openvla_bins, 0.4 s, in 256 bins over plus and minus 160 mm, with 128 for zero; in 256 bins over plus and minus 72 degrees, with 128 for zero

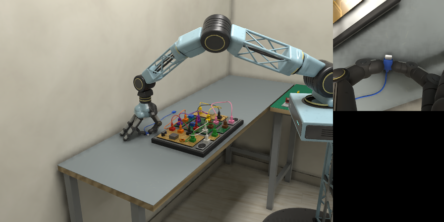R -102 118 1755, 2 93 36, -93 15 -34, 12, tips 0 -20 158, 30 121 161, 0 15 160, -30 121 160. Base. Camera 739, -3 -93 -36

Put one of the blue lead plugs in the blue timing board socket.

127 102 118 128 128 128 0 128 128 128 128 130 126 128 128 128 128 131 125 128 128 128
